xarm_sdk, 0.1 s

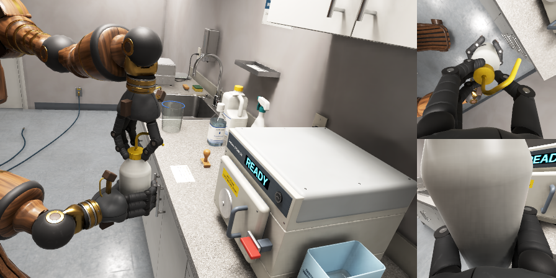R 749 110 183, 24 97 -2, 97 -24 1, 24, tips 0 -24 142, 23 17 144, 0 17 144, -23 18 144. L 743 73 305, 0 0 -100, 100 -2 0, 32, tips 0 21 144, 23 -11 146, 0 -29 146, -23 -15 146. Camera 1107 -410 626, -34 85 -41, 89 43 14
right.set_servo_cartesian([749.3, 110.0, 182.6, 168.3, -88.6, 87.9])
right.set_gripper_position(160)
right.move_thumb(0.0, -24.2, 142.5)
right.move_index(23.0, 16.8, 144.3)
right.move_middle(0.0, 17.2, 144.2)
right.move_ring(-23.0, 17.7, 144.4)
left.set_servo_cartesian([743.3, 73.0, 304.9, -179.9, 0.0, 89.0])
left.set_gripper_position(217)
left.move_thumb(0.0, 21.2, 144.3)
left.move_index(23.0, -11.4, 145.9)
left.move_middle(0.0, -28.7, 146.4)
left.move_ring(-23.0, -15.0, 146.2)

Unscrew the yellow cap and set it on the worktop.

right.set_servo_cartesian([749.5, 110.0, 182.5, 169.1, -88.6, 87.0])
right.set_gripper_position(44)
right.move_thumb(0.0, 0.7, 132.4)
right.move_index(23.0, 5.0, 140.8)
right.move_middle(0.0, 4.9, 140.8)
right.move_ring(-23.0, 3.7, 140.8)
left.set_servo_cartesian([743.7, 72.8, 305.7, -180.0, 0.0, 89.0])
left.set_gripper_position(117)
left.move_thumb(0.0, -7.8, 130.3)
left.move_index(23.0, -1.8, 141.9)
left.move_middle(0.0, -8.4, 140.1)
left.move_ring(-23.0, 2.1, 139.1)
